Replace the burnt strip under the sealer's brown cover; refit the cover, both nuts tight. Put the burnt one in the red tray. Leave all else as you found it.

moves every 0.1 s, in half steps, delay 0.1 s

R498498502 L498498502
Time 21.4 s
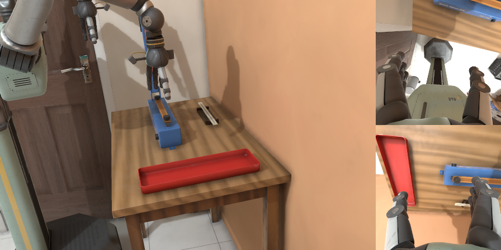C522 R468580527500600500464500593126t500425645i523574647m500574647r477574647e410482485 L393539608500600500536500407126t500576645i523426647m500426647r477426647e347465669

B501497501
B503488505
B505476510
L501500494 B508465515
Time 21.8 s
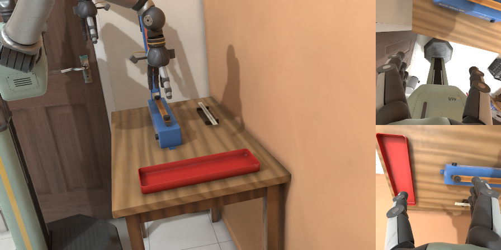C522 R470579527500600499463501593126t500425645i523574647m500574647r477574647e412482484 L394539607500600500537500407126t500576645i523426647m500426647r477426647e348465667

B511456518
B513449521
B514444524
B515440526
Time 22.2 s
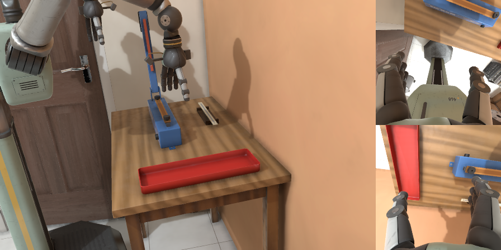C522 R485580518500600500457500591126t500425645i523574647m500574647r477574647e427482474 L405539594500600501542500409126t500576645i523426647m500426647r477426647e353465654

B515441525
B514443524
B513448522
B511456519
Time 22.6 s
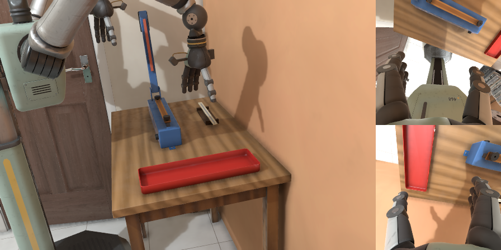C522 R505580509500600500451500587126t500425645i523574647m500574647r477574647e450482461 L418539579500600501549501413126t500576645i523426647m500426647r477426647e362465635

B508465515
B506475511
B503487505
hold
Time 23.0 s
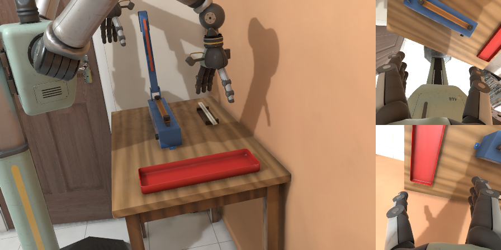C522 R515580505500600500447500585126t500425645i523574647m500574647r477574647e464482454 L426539571500600501552501415126t500576645i523426647m500426647r477426647e368465624

hold
hold
hold
hold
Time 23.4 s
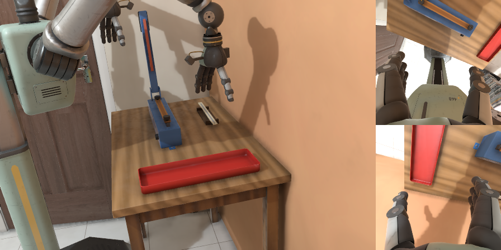C522 R514579506500600499447501585126t500425645i523574647m500574647r477574647e465482453 L425539572500600500552500415126t500576645i523426647m500426647r477426647e369465623

L501500496
hold
hold
hold
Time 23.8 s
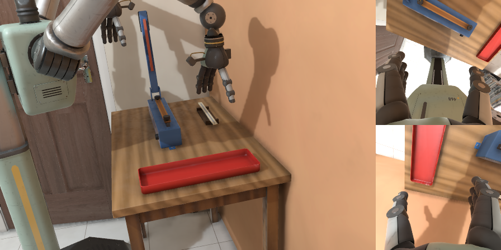C522 R515580505500600500447500585126t500425645i523574647m500574647r477574647e465482453 L426539571500600501552501415126t500576645i523426647m500426647r477426647e370465622

hold
R499498497
R501496492500502500500
R500494487503502499500
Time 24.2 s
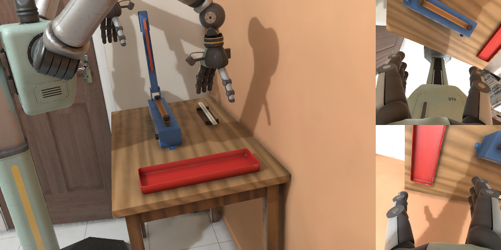C522 R515579505500600500447500585126t500425645i523574647m500574647r477574647e465482453 L426539571500600501552500415126t500576645i523426647m500426647r477426647e369465622

R499490485503504499500
R498488480503504499500
R500488477503506499500
R502488471505506498500e486498478
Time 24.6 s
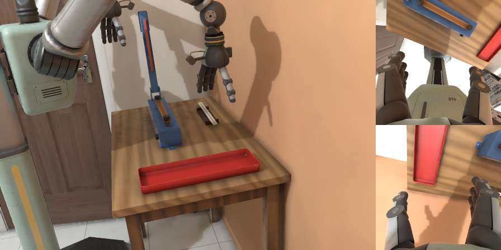C522 R516578501500600502450499586126t500425645i523574647m500574647r477574647e464482449 L426539571500600501552500415126t500576645i523426647m500426647r477426647e369465622

R500488468505506498500
R499488466505508498500
R498488463507508498500
R496490463508508501500e479508463
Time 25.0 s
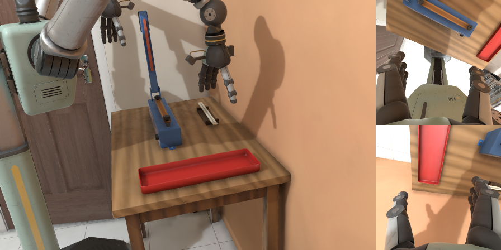C522 R516576493502600506455496589126t500425645i523574647m500574647r477574647e460483442 L426539571500600500552500415126t500576645i523426647m500426647r477426647e369465622

R494492462508508501500e476506464
R491492463509508499500e476512458
R489496464511508499500e478520454
R486502466512508502500e478524454
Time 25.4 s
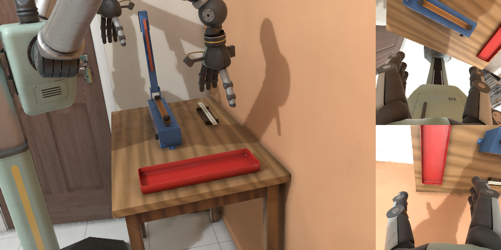C522 R516574485503599513460489591126t500425645i523574647m500574647r477574647e455485432 L426539571500600500552500415126t500576645i523426647m500426647r477426647e369465622

R485504470514508503500e478530454
R483506475515506501500e478534454
R479512480514504503500
R478514490516502503500
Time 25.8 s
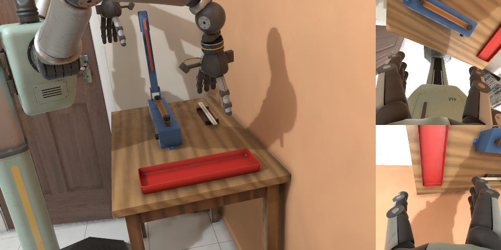C522 R513576479502597524465478591126t500425645i523574647m500574647r477574647e449492421 L426539571500600500552500415126t500576645i523426647m500426647r477426647e369465622

R477518499518502504500
R475520506520500505500
R474522514520496505500e493560466
R473522524520494505500e501564473
